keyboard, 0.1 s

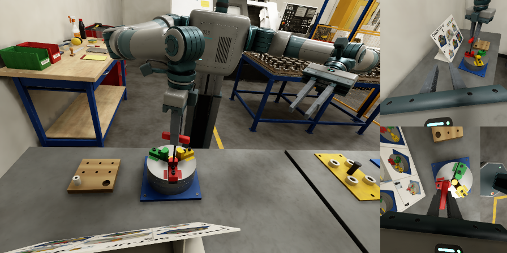R -4 334 426, 0 100 0, 20 0 98, 17. L 343 215 457, -63 54 -55, -66 0 75, 32. Base. Camera 567, 7 56 83, 99 -12 0

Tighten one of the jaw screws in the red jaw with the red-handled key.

R> q12 x17
